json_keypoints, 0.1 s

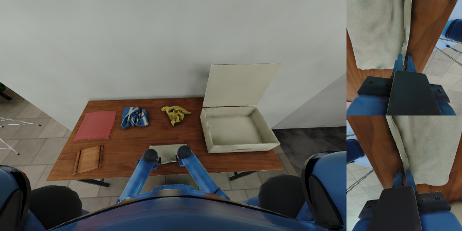R 327 -72 20, 7 0 -100, 100 0 7, 13. L 317 109 20, 7 0 -100, -100 0 -7, 12. Base. Camera 105 -3 858, 60 -2 -80, -4 -100 0
{"right": {"points": [318.6, -71.7, 140.0, 310.6, -72.1, 19.2, 343.2, -71.9, 21.5]}, "left": {"points": [308.0, 108.9, 139.8, 300.6, 109.1, 19.0, 332.8, 109.2, 21.3]}, "base": [0.0, 0.0, 0.000]}

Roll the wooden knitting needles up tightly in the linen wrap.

{"right": {"points": [310.5, -71.5, 139.8, 302.6, -71.7, 18.9, 335.2, -71.6, 21.2]}, "left": {"points": [299.0, 108.3, 140.6, 291.7, 108.5, 19.7, 323.8, 108.6, 22.1]}, "base": [0.0, -0.1, 0.000]}
